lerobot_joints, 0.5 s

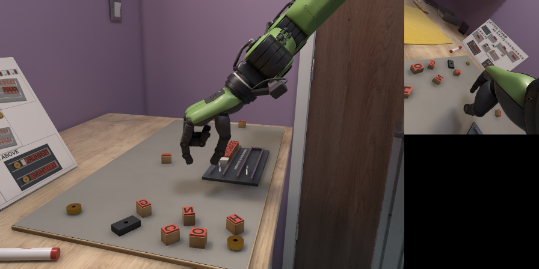R joints -19 44 112 -78 73, 368 -450 90, -2 -12 -99, 59 -80 8, 18, tips 15 23 124, 15 71 126, 6 43 74, -10 40 66. Torso joints 889. Base. Camera 892 -150 320, -83 -48 -29, -50 87 0
{"j1.pos": -18.7, "j2.pos": 44.1, "j3.pos": 111.7, "j4.pos": -77.6, "j5.pos": 72.6, "grip.pos": 19, "thumb_x.pos": 15.0, "thumb_y.pos": 23.4, "thumb_z.pos": 124.1, "index_x.pos": 14.9, "index_y.pos": 70.7, "index_z.pos": 125.5, "middle_x.pos": 6.1, "middle_y.pos": 43.0, "middle_z.pos": 73.9, "ring_x.pos": -9.9, "ring_y.pos": 40.1, "ring_z.pos": 66.1, "t1.pos": 888.8, "forward.pos": 0.0, "left.pos": 0.0, "turn_left.pos": 0.0}

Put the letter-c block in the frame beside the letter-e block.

{"j1.pos": 0.2, "j2.pos": 33.8, "j3.pos": 99.3, "j4.pos": -76.3, "j5.pos": 42.2, "grip.pos": 19, "thumb_x.pos": 15.1, "thumb_y.pos": 23.3, "thumb_z.pos": 124.1, "index_x.pos": 14.6, "index_y.pos": 70.3, "index_z.pos": 125.5, "middle_x.pos": 5.9, "middle_y.pos": 43.4, "middle_z.pos": 73.7, "ring_x.pos": -9.9, "ring_y.pos": 40.1, "ring_z.pos": 66.2, "t1.pos": 888.8, "forward.pos": 0.0, "left.pos": 0.0, "turn_left.pos": 0.0}
